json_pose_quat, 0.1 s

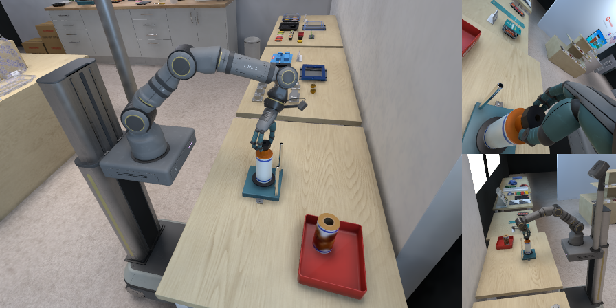R 505 -13 187, 0 0 -100, -54 -84 0, 41, tips 15 12 105, 19 65 105, 3 66 106. Base. Camera 590 -702 708, -22 75 -63, 97 23 -6
{"arm": {"position": [0.505, -0.013, 0.187], "rotation": [0.000, -0.959, 0.284, 0.001], "gripper": 0.041, "thumb": [0.015, 0.012, 0.105], "index": [0.019, 0.065, 0.105], "middle": [0.003, 0.066, 0.106]}, "base": [0.000, 0.000, 0.000]}

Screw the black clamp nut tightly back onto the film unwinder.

{"arm": {"position": [0.505, -0.012, 0.188], "rotation": [-0.001, -1.000, 0.013, 0.001], "gripper": 0.048, "thumb": [0.013, 0.009, 0.105], "index": [0.018, 0.069, 0.105], "middle": [0.003, 0.068, 0.106]}}
